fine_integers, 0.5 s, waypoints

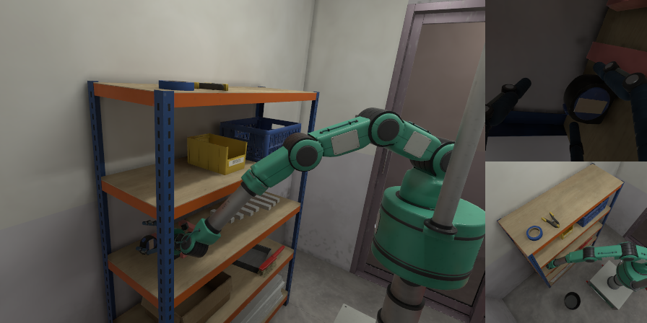R 949 601 67, 96 0 -29, -14 -87 -48, 105. Camera 35 1234 751, 55 -78 -29, -80 -59 7
94896,60099,6698,-22271,5920,-16484,10453

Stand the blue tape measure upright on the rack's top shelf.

95732,60085,6247,-22264,5884,-16457,6453
